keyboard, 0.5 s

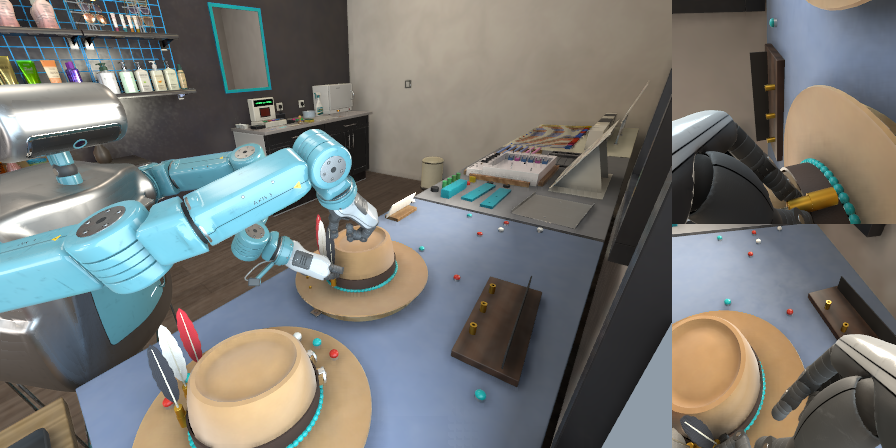R -2 291 546, -37 81 45, 93 35 13, 9, tips 16 30 124, 16 64 125, 7 44 74. L -32 434 616, 45 65 62, -83 4 56, 1, tips 15 -32 125, 16 -53 126, 7 -44 73. Base. Camera 1320, -3 44 90, 100 6 0

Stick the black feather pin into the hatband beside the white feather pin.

L> x1 thumb 0 3 1 index -1 -4 1 middle 0 0 -4
